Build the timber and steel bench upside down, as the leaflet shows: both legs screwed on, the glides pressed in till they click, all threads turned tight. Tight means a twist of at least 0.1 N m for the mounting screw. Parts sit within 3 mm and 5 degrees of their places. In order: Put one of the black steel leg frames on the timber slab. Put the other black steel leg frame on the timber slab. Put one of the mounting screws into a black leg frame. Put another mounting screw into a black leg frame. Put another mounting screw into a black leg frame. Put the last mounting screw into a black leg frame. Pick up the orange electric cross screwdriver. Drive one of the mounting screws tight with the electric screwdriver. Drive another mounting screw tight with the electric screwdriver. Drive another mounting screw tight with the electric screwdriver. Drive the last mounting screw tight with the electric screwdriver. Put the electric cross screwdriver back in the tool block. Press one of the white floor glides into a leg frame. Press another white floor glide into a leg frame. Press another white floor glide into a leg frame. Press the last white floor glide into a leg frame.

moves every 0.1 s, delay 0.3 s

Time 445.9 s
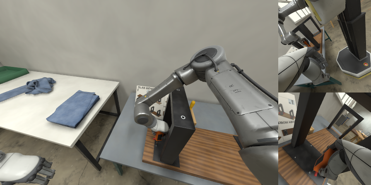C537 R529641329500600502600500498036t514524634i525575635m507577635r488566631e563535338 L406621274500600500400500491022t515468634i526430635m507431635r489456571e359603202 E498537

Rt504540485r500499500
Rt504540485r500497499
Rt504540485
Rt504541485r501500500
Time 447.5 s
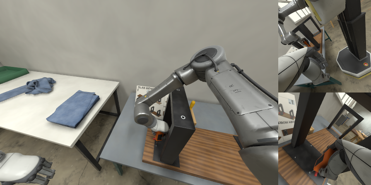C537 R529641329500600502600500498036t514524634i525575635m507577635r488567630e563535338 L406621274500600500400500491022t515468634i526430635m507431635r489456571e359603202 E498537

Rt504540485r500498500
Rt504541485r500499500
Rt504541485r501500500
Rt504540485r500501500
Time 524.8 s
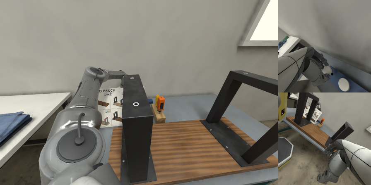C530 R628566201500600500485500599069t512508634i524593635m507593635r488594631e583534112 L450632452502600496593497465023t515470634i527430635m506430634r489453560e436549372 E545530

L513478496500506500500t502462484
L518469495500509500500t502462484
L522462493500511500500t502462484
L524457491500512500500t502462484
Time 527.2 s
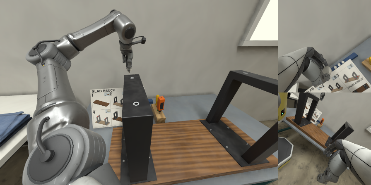C530 R628565201500600500485500599069t512508634i524593635m507593635r488594631e583534113 L482541401496600499505499400023t515470634i525430636m506431634r489453560e408521350 E545530

L508481450499518500500t498462484
L509484449498518500500t498463484
L509487452498517500500t498463484
L508489458499515500500t498462484
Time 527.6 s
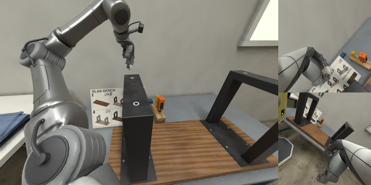C530 R628565201500600500485500599069t512508634i524593635m507593635r488594631e583534113 L485531381495600501478500402023t515470634i525430636m506431634r489453560e405520348 E545530

L507492467499512500500t498462484
L505495476498508500500t498462484
L503497486498505500500t497462484
Lt497462484
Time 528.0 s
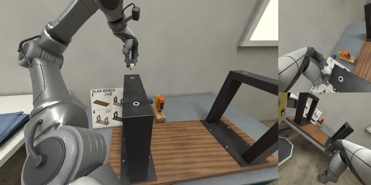C530 R628566202500600500485500599069t512508634i524593635m507593635r488594631e584534113 L489526362495600503456500410023t515470634i525430636m506431634r489453560e406518348 E545530

L499499499t497462484
Lt497462484
Lt497463484
Lt497463484
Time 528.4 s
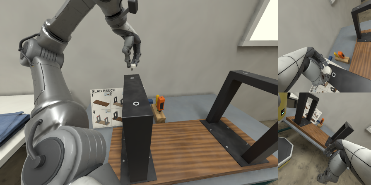C530 R628566202500600500485500599069t512508634i524593635m507593635r488594631e583534113 L490525357494600502450499413023t515470634i525430636m506431634r489453560e407518348 E545530

Lt496463484
Lt496462484
Lt496462484
Lt496462484
Lt496462484
Lt496462484
L499501499t495462484
L499505499t495462484
L498510500t495462484
L498515500t495462484
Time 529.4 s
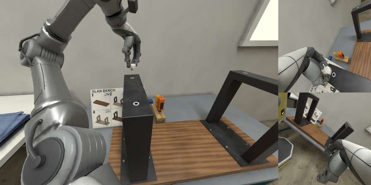C530 R628566202500600500485500599069t512508634i524593635m507593635r488594631e583534113 L490525357494600501451498413024t515470634i525430636m506431634r489453560e407518348 E545530

L498518500t495462484
L499516500t495462484
L499512500t494462484
L499509499t494462484
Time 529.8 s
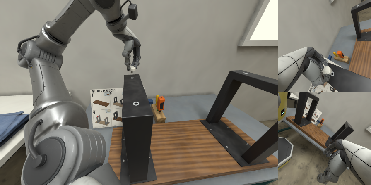C530 R628565202500600500485500599069t512508634i524593635m507593635r488594631e583534113 L490531357494600501451498413024t515470634i525430636m506431634r489453560e404520347 E545530

L499506499t494462484
L499504500t494462484m500518492
Lt494462484
Lt494462484
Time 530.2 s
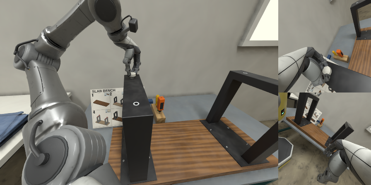C530 R628566202500600500485500599069t512508634i524593635m507593635r488594631e583534113 L490536357494600501451498413024t515471634i525431635m506431634r489453560e402521346 E545530

Lt493462484
Lt495471490i498517494m500514494
Lt497490497i500506498m500505498
Lt500501500i499500500m499500500
Li499499500m499499500
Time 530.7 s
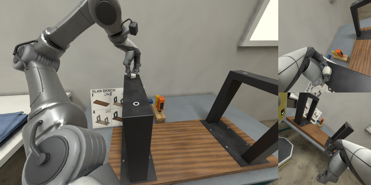C530 R628566202500600500485500599069t512508634i524593635m507593635r488594631e583534113 L490537357494600501450498413024t515471634i525431635m507431635r489453560e402522346 E545530

Li499499500m500499500
Lt500499500i500499500m501499500
Lt500502500i500497500m500497500
Lt499505500i500493500m500492500r500501503
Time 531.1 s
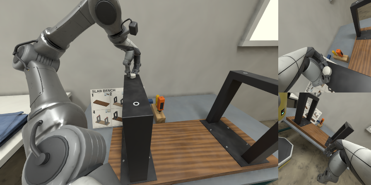C530 R628566202500600500485500599069t512508634i524593635m507593635r488594631e583534113 L490537357494600501451498413028t515473634i525429636m506430635r489453560e402522346 E545530

Lt499508500i500490500m500489500r500503506
Lt499505500i500493500m500493500r500503507
Lr500502507
hold
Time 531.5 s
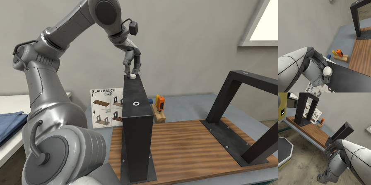C530 R628566202500600500485500599069t512508634i524593635m507593635r488594631e584534113 L490537357494600501451498413036t514476634i525424636m507424635r489454562e402522346 E545530

Lr500500503
Lr500500502
L499498499
L499493499
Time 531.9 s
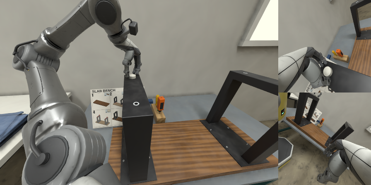C530 R628566202500600500485500599069t512508634i524593635m507593635r488594631e584534113 L490537357494600501451498413045t514480634i525419636m507419635r489457570e402522346 E545530

L500489500
L502491504
L505496509
L507500512
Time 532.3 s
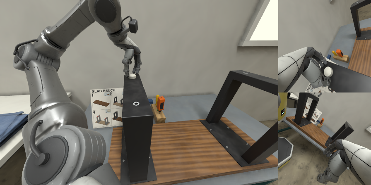C530 R628565202500600500485500599069t512508634i524593635m507593635r488594631e584534113 L490534357495600501451498413045t514480634i525419636m507419635r489457571e403521346 E545530

L508502512
L506502508e503496501
L502501504
L499500501
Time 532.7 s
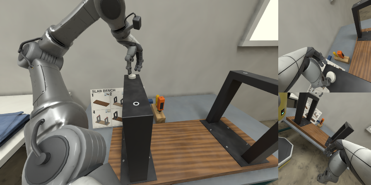C530 R628566202500600500485500599069t512508634i524593635m507593635r488594631e583534113 L493534362494600501450498413045t514480634i525419636m507419635r489457571e405520348 E545530

hold
hold
hold
L499501499
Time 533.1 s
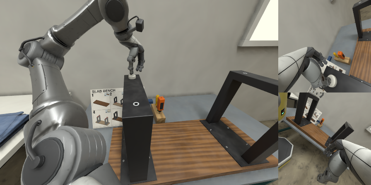C530 R628566201500600500485500599069t512508634i524593635m507593635r488594631e583534113 L494534363494600501451498413045t514480634i525419636m507419635r489457571e405519348 E545530

L499504499
L499506499
L499506500
L499508500
L498509500t500499501i501500500
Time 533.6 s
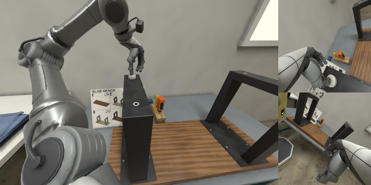C530 R628566202500600500485500599069t512508634i524593635m507593635r488594631e583534113 L494535363495600501451498413045t514480634i525419636m507419635r489457571e405520348 E545530

L498509500
L499509500
L499510501t500501501
Lt500502501
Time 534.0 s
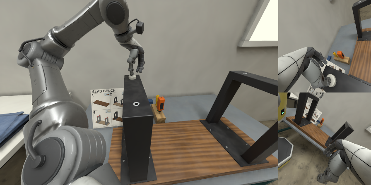C530 R628566202500600500485499599069t512508634i524593635m507593635r488594631e584534113 L494536363494600500450497413044t514479634i526419636m507419635r489457571e405520348 E545530

hold
hold
Lt499503501
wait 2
L499498501
L499494502t499503501
L497487507502497499500
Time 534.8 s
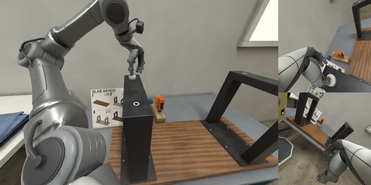C530 R628566202500600501485499599069t512508634i524593635m507593635r488594631e584534113 L494536363494600499450496413044t514479634i526419636m507419635r489457571e405520348 E545530

L493482514502495499500t500499500
L488487530501490499500t500498499
L484497546500486500500
L482507553500484500500
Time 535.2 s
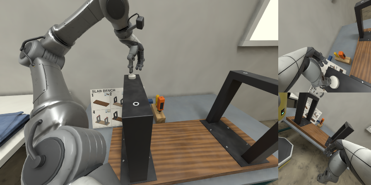C530 R628566201500600500485500599069t512508634i524593635m507593635r488594631e583534113 L493531366494600501454498411047t513482635i526419636m507419635r489457571e406519348 E545530

L481512553501483500500
L480516551501483500500
L480519549501483500500
L480524547501482500500
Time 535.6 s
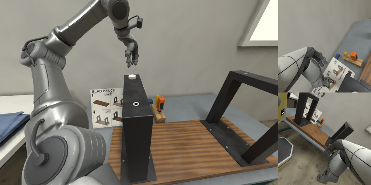C530 R628566201500600500485500599069t512508634i524593635m507593635r488594631e583534113 L486533387495600499474497403045t514480634i526419636m507419635r489457571e406520349 E545530

L481528546501482500500
L482532544501482500500
L483535542501482500500
L483537539501482500500
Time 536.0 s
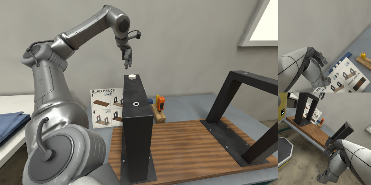C530 R628566201500600500485500599069t512508634i524593635m507593635r488594631e583534113 L478542408496600497500497400045t514480634i526419636m507419635r489457571e407522350 E545530

L484540537501482500500e510501508
L486542535501481500500
L487543533501481499500
L488547530501482500500
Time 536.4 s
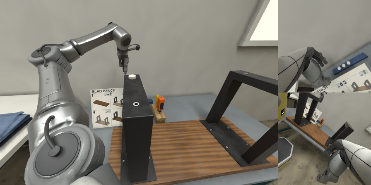C530 R628566201500600500485500599069t512508634i524593635m507593635r488594631e583534113 L471558425496600495526496404045t514480634i526419636m507419635r489457571e410524353 E545530

L489548528501482500500
L490549526501481500500
L492550524501481499500
L493552521501481500500
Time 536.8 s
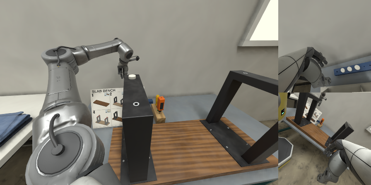C530 R628566201500600500485500599069t512508634i524593635m507593635r488594631e583534113 L467578439498600494551496414045t514480634i526419636m507419635r489457571e417526359 E545530

L494553519500482500500
L496554517500482500500
L497553516501482500500
L498548513501484500500
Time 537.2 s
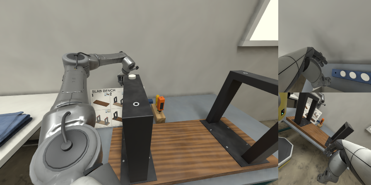C530 R628566201500600500485500599069t512508634i524593635m507593635r488594631e583534112 L464600448500600493573495431045t514480634i526419636m507419635r489457571e428533366 E545530

L498540510501486500500e529523512
L499529506501490500500
L500518503501494500500
L500509501501497500500
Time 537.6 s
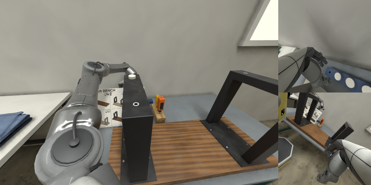C530 R628566201500600500485500599069t512508634i524593635m507593635r488594631e583534112 L462620454502600493587495451045t514480634i526419636m507419635r489457571e440544373 E545530

hold
hold
L500499499
hold
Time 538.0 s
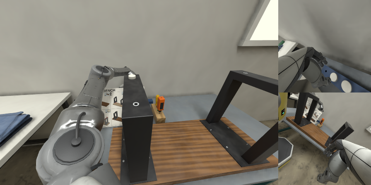C530 R628566201500600500485500599069t512508634i524593635m507593635r488594631e583534112 L463626455502600494590495456045t514480634i526419636m507419635r489457571e444547374 E545530

hold
L500506498
L500514496499500500500
L501523494498500500500
L501527494
L500525496
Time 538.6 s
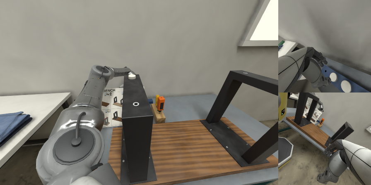C530 R628566201500600500485500599069t512508634i524593635m507593635r488594631e583534112 L463628455502600494590496456045t514480634i526419636m507419635r489457571e444549374 E545530

L500520497
L500514498
L500508499
L500503499
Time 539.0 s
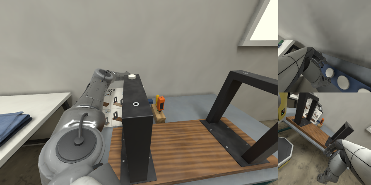C530 R628566201500600500485500599069t512508634i524593635m507593635r488594631e583534112 L463638453502600493590495456045t514480634i526419636m507419635r489457571e446554375 E545530

L500501499
hold
hold
L500501499499500499500t500497500i500504500m500503500
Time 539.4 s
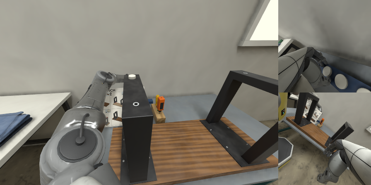C530 R628566201500600500485500599069t512508634i524593635m507593635r488594631e583534113 L463642453502600493590495456045t514480634i526419636m507419635r489457571e446555375 E545530

Lt501496500i500506500m500504500
Lt501496500m500504500
L500501499t501496500i500506499m500504500
Li500506499m500504500
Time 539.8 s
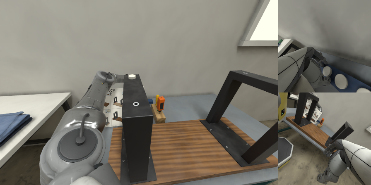C530 R628566201500600500485500599069t512508634i524593635m507593635r488594631e583534113 L463642453502600493590495456041t514478634i526420636m507421635r489457571e446555375 E545530

Lt500497500i500506500m500504500
Lt501497500m500504500
Lt501496500i499504500m500504500
Lt500501500i499506500m500504500
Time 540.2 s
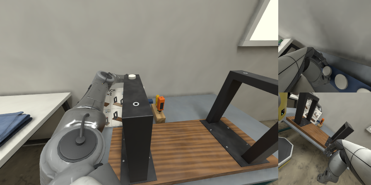C530 R628566201500600500485500599069t512508634i524593635m507593635r488594631e583534112 L463642453503600493590494456032t515474634i526426635m507426635r489457571e446556375 E545530

Li500506500m500504500
Lt501492498i500504499m500502499
Lt503474493i499509497m500508497r500500497
Lt505460485i497515494m499514493
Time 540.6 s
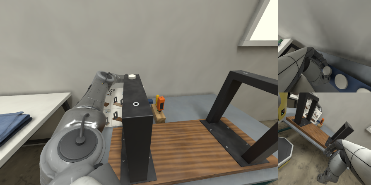C530 R628566201500600500485500599069t512508634i524593635m507593635r488594631e583534113 L463642453503600493590494456028t514475634i526430636m507431635r489457571e446555375 E545530

Lt505459483i497519493m499517492r500500497
L499500499t505460483i497521492m499519491r500500497
L499497499t504461483r500500497
L499494500t504461483r500500497
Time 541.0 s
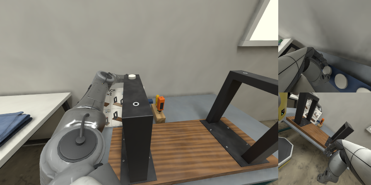C530 R628566201500600500485500599069t512508634i524593635m507593635r488594631e583534113 L463642453503600492590494456023t515470633i526430635m506431635r489457568e446556375 E545530

L499491500t504461483r500499497
L500489500t504465484i496519493m501517492r500499497
L500483500t504465483r500499497
L500482499t504465483
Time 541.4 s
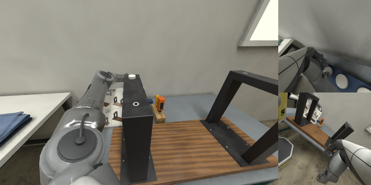C530 R628566201500600500485500599069t512508634i524593635m507593635r488594631e583534112 L463640453503600492590494456014t516464633i527434634m505434634r489456565e446554375 E545530

L499484498t504464483r500499498
L499489499t504464483m498517492
L499494500t504464483r500499499
Lt504464483r500499499
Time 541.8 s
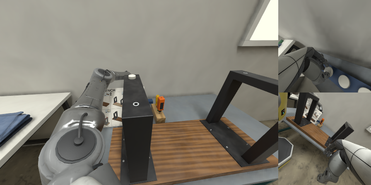C530 R628566201500600500485500599069t512508634i524593635m507593635r488594631e583534112 L463633453503600492590494456014t516465633i527435634m508434634r489455561e444551374 E545530

L500499499t504464482
Lt504464482
L499500499t504464482
L499503498t504464482
L499505498t504464482
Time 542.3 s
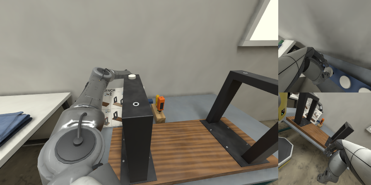C530 R628566201500600500485500599069t512508634i524593635m507593635r488594631e583534112 L463632453503600492590494456014t516465633i527435634m506435634r489454560e444550374 E545530

L499505498t504464482
L499504498t504464482
L499504498t504464482
L499504499t504464482
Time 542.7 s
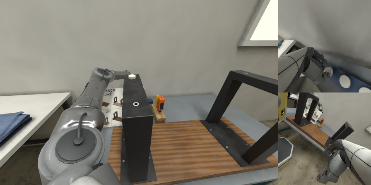C530 R628566201500600500485500599069t512508634i524593635m507593635r488594631e583534112 L463634453503600492590494456014t516465633i527435634m506435634r489454560e444551374 E545530

L500504499t504464482
L500504499t504464482
L500503499t504464482
L499503500t504464482
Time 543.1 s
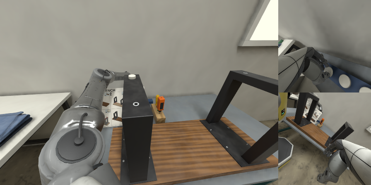C530 R628566201500600500485500599069t512508634i524593635m507593635r488594631e583534112 L463636453503600492590494456014t516465633i527435634m506435634r489454560e444552374 E545530

L499503500t504464482
L500503499t504464482
Lt504464482
L500500499t504464482
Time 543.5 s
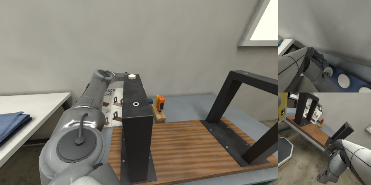C530 R628566201500600500485500599069t512508634i524593635m507593635r488594631e583534112 L463638453503600492590494456014t516465633i527435634m506435634r489454560e445553375 E545530

Lt504464482
Lt504463482
Lt504464483
Lt503471488i497512495m500511494r500500502
Lt500492497i498499499m501497499r500501506
Lt498512501i500487501m501485501r500500508
Lt497517501i501484501m501483502r500503508
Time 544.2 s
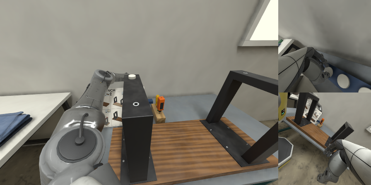C530 R628566201500600500485500599069t512508634i524593635m507593635r488594631e583534112 L463639453503600492590494456014t516465633i527435634m506435634r489454560e445554375 E545530

Lt497519501i499486501m500486502r500502506
Lt499508500i499494500m500495500
hold
Lt500499500i500501500
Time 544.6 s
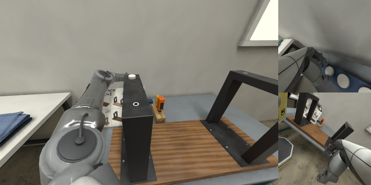C530 R628566201500600500485500599069t512508634i524593635m507593635r488594631e583534112 L463639453503600492590494456044t514479634i527419635m507418636r489456570e445554375 E545530

L500500500501499501500
L501502501502498503500
L501505501503497503500
L501507501502497503500
L500506500
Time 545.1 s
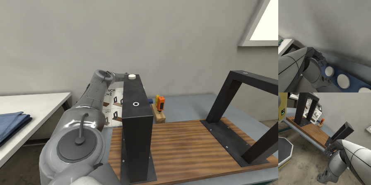C530 R628566201500600500485500599069t512508634i524593635m507593635r488594631e583534112 L463639453502600493590495457047t513481634i526418635m507418635r489456571e446554375 E545530

L500503499
L499501499
hold
hold
